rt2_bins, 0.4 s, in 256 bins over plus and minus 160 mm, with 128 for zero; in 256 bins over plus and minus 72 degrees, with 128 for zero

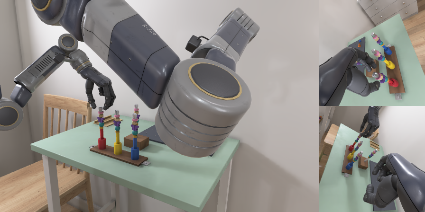R 359 -301 242, 6 16 -98, 34 92 17, 14, tips 17 27 106, 17 67 108, 6 44 74, -10 40 66, -21 39 59. L 379 19 174, 1 -3 -100, -31 95 -3, 31, tips 14 -24 124, 24 -70 125, 6 -70 126, -10 -41 63, -21 -40 57. Base. Camera -215 -558 391, 84 47 -26, 49 -87 2

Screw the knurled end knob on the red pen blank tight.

0 128 128 128 128 128 128 218 128 128 128 128 128 128 128 128 128 128 128 128 128 128 128 107 155 164 129 129 150 176 128 128 128 128 129 128 128 128 128 128 129 129 128 128 130 128 128 128
